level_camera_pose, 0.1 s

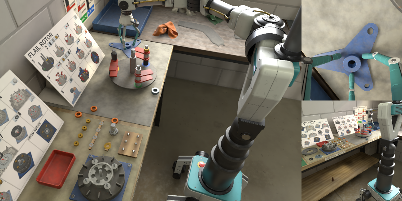R -102 801 1211, 0 100 0, -95 0 -30, 64, tips 0 -38 199, 33 19 199, -33 19 199. Base. Camera 1624, 4 73 68, 100 -5 0
R474700553500600500405500470064t500500500i500500500m500500500 B500500500

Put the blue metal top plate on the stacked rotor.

R475700553500600500405500470062t500502500i498499500m502499500
